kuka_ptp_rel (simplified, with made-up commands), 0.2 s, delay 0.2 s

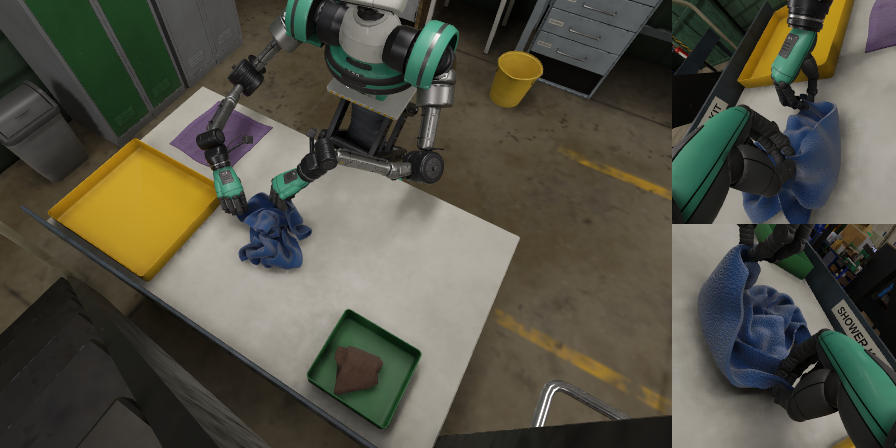R joints 47 33 -35 84 72 -60 -36, 599 -118 38, 12 17 -98, 54 81 21, 3, tips 15 40 122, 21 58 125, 4 59 125, -13 56 122, -27 58 109. L joints 51 22 -37 102 47 -80 0, 541 18 118, 4 -5 -100, -68 73 -6, 1, tips 16 -41 122, 21 -57 124, 5 -57 124, -12 -54 122, -28 -56 109. Torso joints 229. Base. Camera 1003 456 1044, -43 -25 -86, -52 85 1

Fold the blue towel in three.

R: PTP_REL {A1 0.10, A2 0.93, A3 2.14, A4 6.80, A5 -8.02, A6 0.49, A7 12.68}
R: GRIP(0.0)
R: SET_index({index_x 0.5, index_y -1.9, index_z 0.2})
R: SET_middle({middle_x -0.2, middle_y -1.5, middle_z -0.2})
R: SET_ring({ring_x 0.0, ring_y -1.3, ring_z -0.4})
R: SET_little({little_x -0.1, little_y -1.3, little_z 0.0})
L: PTP_REL {A1 -0.29, A2 1.93, A3 1.80, A4 3.61, A5 -3.72, A6 2.81, A7 4.97}
L: GRIP(0.0)
L: SET_index({index_x -0.3, index_y 1.2, index_z 0.3})
